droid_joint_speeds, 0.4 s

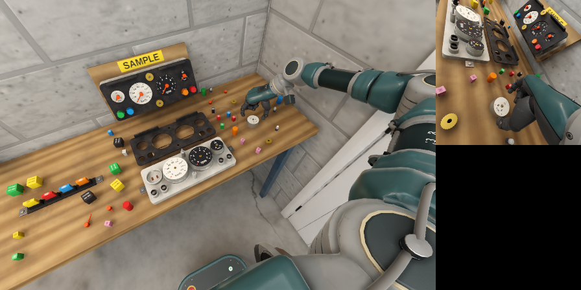R joints 78 73 -99 79 127 -48 -67, 529 -383 51, 0 1 -100, 60 80 1, 41, tips 15 8 124, 15 85 125, 6 43 74, -10 40 66, -22 39 60. Torso joints 738. Base. Camera 119 -37 598, 51 -24 -82, -43 -90 0

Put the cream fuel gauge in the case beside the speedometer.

[-0.01, -0.01, 0.00, -0.01, -0.01, 0.01, -0.04, 0.57, 0.000, 0.000, 0.000, 0.000, 0.000, 0.000, 0.000, 0.000, 0.000, 0.000, 0.000, 0.000, 0.000, 0.000, 0.000, 0.000, 0.000, 0.000, 0.000]
